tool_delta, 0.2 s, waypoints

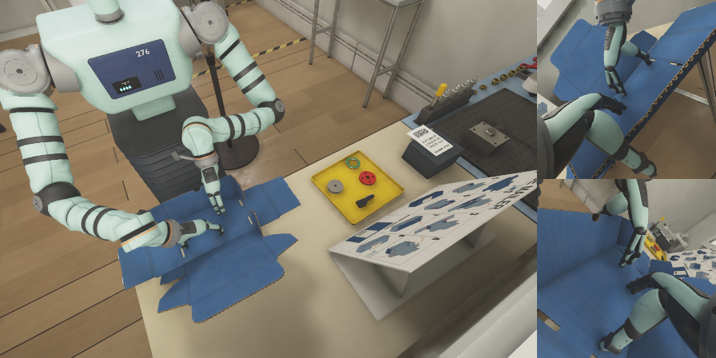R -207 670 285, 3 100 1, 89 -3 45, 81, tips 13 -9 102, 18 89 104, 3 90 105. L -182 657 405, -1 100 3, -37 -3 93, 81, tips 13 13 102, 18 -89 104, 3 -90 105. Base. Camera 1463, -3 81 58, 100 4 0

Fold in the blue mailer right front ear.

R501498507501501500490t501503501i500500500m502491502 L497487508500500500500t500498501i500500500m500499500 B500500500
